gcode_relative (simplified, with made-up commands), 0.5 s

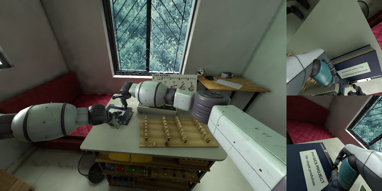R 888 159 54, 0 -2 -100, 92 39 -1, 9, tips 25 38 133, 26 79 135, 9 54 89. L 763 167 76, 94 -25 -25, 30 19 94, 0, tips 22 -43 153, 24 -73 155, 9 -54 93. Base. Head 0 32. Camera 241 -1 573, 85 0 -53, 0 -100 0

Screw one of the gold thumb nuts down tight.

T1 G91 G1 X0.5 Y0.7 Z-0.3 A0.0 B0.0 C10.7 S0.0
T1 M100 (thumb) 0.7 11.6 -3.6
T1 M100 (index) 2.0 -10.6 -3.6
T1 M100 (middle) 0.0 -0.7 -0.7
T2 G91 G1 X0.0 Y0.0 Z0.0 A0.0 B0.0 C0.0 S7.7
